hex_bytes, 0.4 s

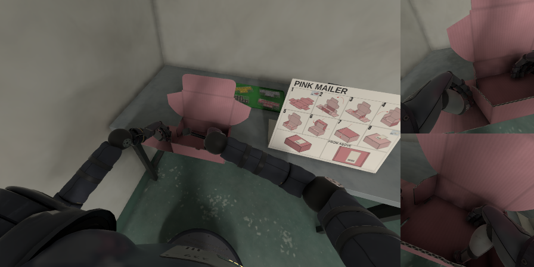R 33 568 401, -17 98 10, 29 -5 95, 76, tips 15 -5 122, 21 85 125, 4 87 125, -12 85 122, -27 87 110. L -143 551 426, 52 85 9, -11 17 -98, 6, tips 15 -36 124, 21 -57 125, 4 -57 125, -12 -58 122, -28 -60 109. Base. Head 16 51. Camera 586, 0 78 63, 100 0 0

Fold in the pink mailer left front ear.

80080080080080080061F7FB8688038008008007FE7ED7FD8008008008008008009A58AF9098A988C7A7FFF7FE7B88067FE84B7F78008358007FF8568027FE85D801800800800800800
